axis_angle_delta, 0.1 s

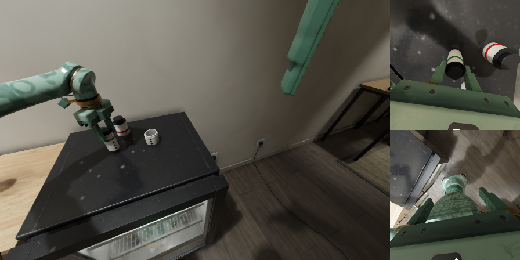R 338 -83 1270, 0 0 -100, 0 -100 0, 110. L 459 474 976, 0 -1 -100, 99 10 0, 41. Base. Camera 177 27 1316, 75 24 -62, 31 -95 0

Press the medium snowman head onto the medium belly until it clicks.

right position: -0.1 -0.1 0.0
left position: 1.1 -1.4 2.9; rotation: 0.00 0.00 -1.00 4.6; gripper: 2.9
base: 0.0 0.0 0.0
